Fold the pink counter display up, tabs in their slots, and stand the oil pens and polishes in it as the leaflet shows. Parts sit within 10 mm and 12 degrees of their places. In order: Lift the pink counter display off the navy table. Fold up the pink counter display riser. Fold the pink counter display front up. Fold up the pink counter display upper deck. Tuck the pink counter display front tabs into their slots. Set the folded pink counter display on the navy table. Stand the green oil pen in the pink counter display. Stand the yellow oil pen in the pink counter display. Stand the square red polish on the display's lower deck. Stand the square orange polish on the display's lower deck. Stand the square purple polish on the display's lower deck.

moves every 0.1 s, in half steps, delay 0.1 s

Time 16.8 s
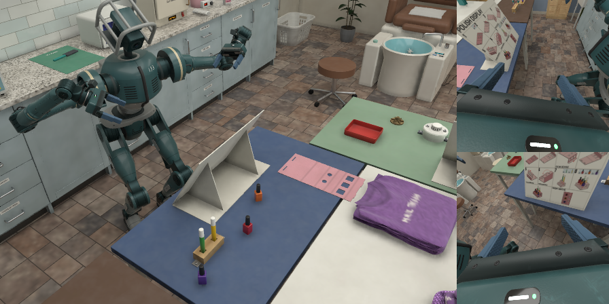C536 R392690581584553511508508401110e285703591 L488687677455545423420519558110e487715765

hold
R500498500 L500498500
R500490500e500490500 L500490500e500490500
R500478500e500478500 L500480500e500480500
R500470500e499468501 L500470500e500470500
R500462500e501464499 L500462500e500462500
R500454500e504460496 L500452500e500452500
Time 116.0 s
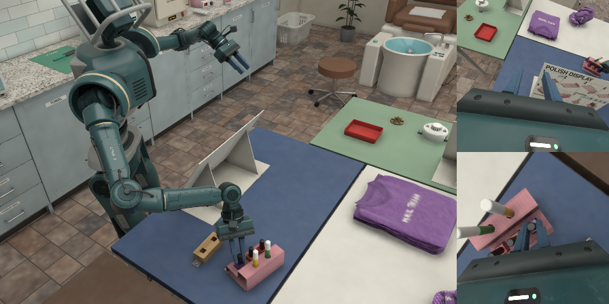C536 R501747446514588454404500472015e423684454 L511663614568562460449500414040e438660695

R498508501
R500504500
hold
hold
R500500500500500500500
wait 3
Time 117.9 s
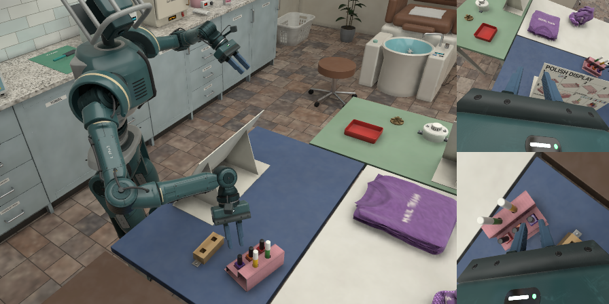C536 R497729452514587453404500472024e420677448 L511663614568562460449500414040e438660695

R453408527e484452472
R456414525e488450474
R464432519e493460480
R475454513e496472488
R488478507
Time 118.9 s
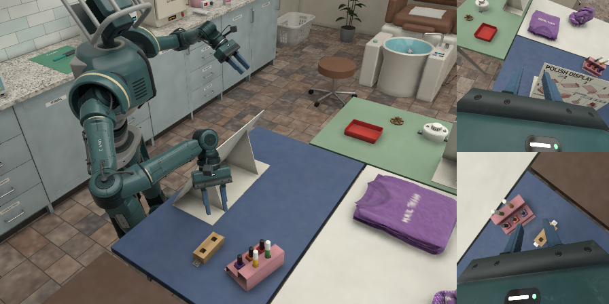C536 R485706459513588454404500472040e417666442 L511664614568562460449500414040e438659695

hold
hold
hold
hold
hold
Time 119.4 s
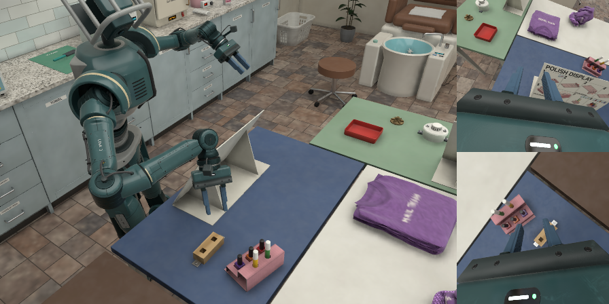C536 R485706459513588454404500472040e417666442 L511663614568562460449500414040e438659695

done
